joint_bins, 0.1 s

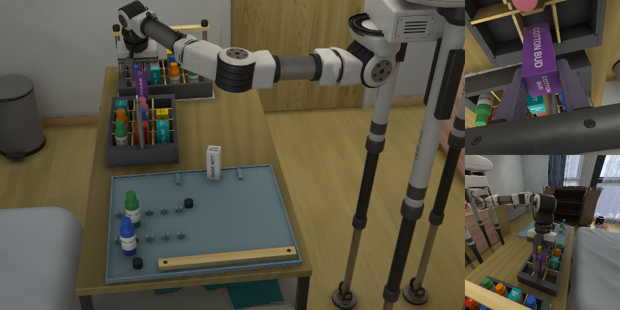R joints -17 95 85 70 -103 -82 37, 834 -264 151, 0 -29 -96, 100 0 0, 33. Torso joints 634. Base. Camera 747 1297 959, -10 -81 -58, -99 12 0

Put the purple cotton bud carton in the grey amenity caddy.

128 127 128 128 129 129 128 75 128 128 128 128
